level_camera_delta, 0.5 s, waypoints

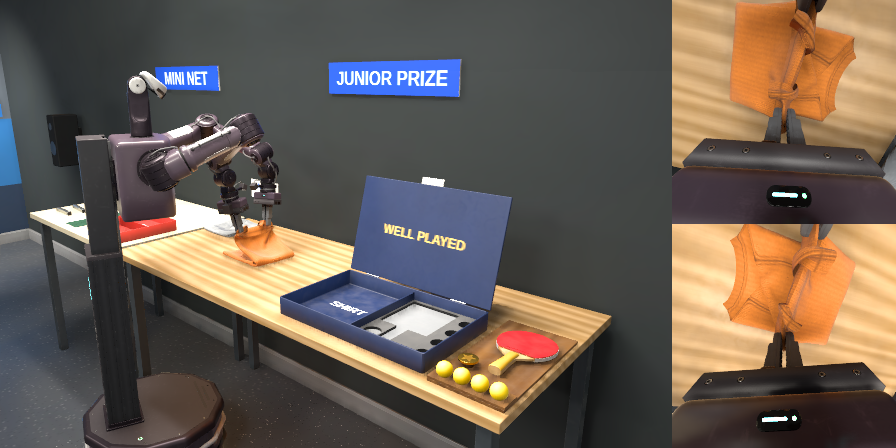R -378 578 2029, 19 98 5, 90 -16 -40, 5. L -284 578 2129, -4 98 -20, -80 8 59, 7. Base. Camera 1500, 0 27 96, 100 1 0

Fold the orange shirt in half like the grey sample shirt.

R473544528497496497495 L473544529498500496499 B500500500
